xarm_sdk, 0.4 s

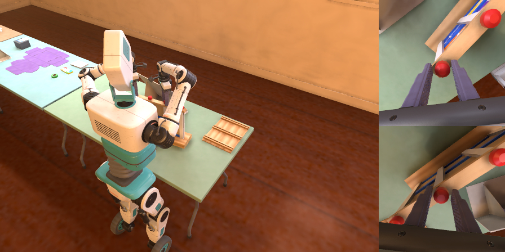R 446 65 312, 0 0 -100, 56 83 0, 37. L 411 297 312, -1 0 -100, -53 -85 0, 38. Base. Camera -609 -839 1334, 62 42 -66, 57 -82 1
right.set_servo_cartesian([446.1, 65.5, 311.9, -179.9, 0.1, 145.6])
right.set_gripper_position(248)
left.set_servo_cartesian([411.1, 297.4, 311.8, 179.7, 0.2, -31.7])
left.set_gripper_position(252)
base.move(0.0, 0.0, 0.0)

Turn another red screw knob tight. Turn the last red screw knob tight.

right.set_servo_cartesian([446.4, 65.2, 312.2, -180.0, 0.1, 197.9])
left.set_servo_cartesian([410.8, 297.1, 313.0, 179.8, 0.2, 20.7])
base.move(-0.1, 0.0, 0.0)
